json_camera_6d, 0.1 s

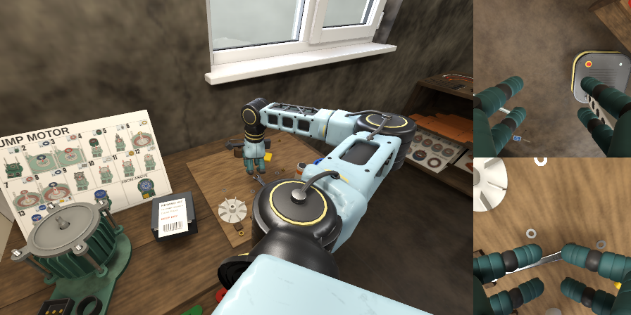R 54 44 722, 0 78 62, -15 -62 77, 15, tips 19 -16 109, 19 15 109, -19 15 109, -19 -16 109. L -379 487 -80, 0 78 63, 36 -59 73, 56, tips 19 36 131, 19 -36 131, -19 -37 131, -19 36 131. Base. Head -69 39. Camera 571, 0 -78 -63
{"right": {"position": [0.054, 0.044, 0.722], "rotation": [-0.989, 0.087, -0.117, -0.146, -0.617, 0.773], "gripper": 0.015, "thumb": [0.019, -0.016, 0.109], "index": [0.019, 0.015, 0.109], "middle": [-0.019, 0.015, 0.109], "ring": [-0.019, -0.016, 0.109]}, "left": {"position": [-0.379, 0.487, -0.080], "rotation": [-0.934, -0.228, 0.276, 0.358, -0.588, 0.725], "gripper": 0.056, "thumb": [0.019, 0.036, 0.131], "index": [0.019, -0.036, 0.131], "middle": [-0.019, -0.037, 0.131], "ring": [-0.019, 0.036, 0.131]}, "base": [0.000, 0.000, 0.000], "head": [-1.202, 0.678]}

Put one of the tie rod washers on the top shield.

{"right": {"position": [0.105, 0.037, 0.757], "rotation": [-0.989, 0.093, -0.113, -0.146, -0.622, 0.769], "gripper": 0.015, "thumb": [0.019, -0.016, 0.109], "index": [0.019, 0.015, 0.109], "middle": [-0.019, 0.016, 0.109], "ring": [-0.019, -0.016, 0.109]}, "left": {"position": [-0.379, 0.487, -0.080], "rotation": [-0.934, -0.227, 0.277, 0.358, -0.588, 0.725], "gripper": 0.056, "thumb": [0.019, 0.036, 0.131], "index": [0.019, -0.037, 0.131], "middle": [-0.019, -0.037, 0.131], "ring": [-0.019, 0.036, 0.131]}, "base": [0.000, 0.000, 0.000], "head": [-1.202, 0.678]}
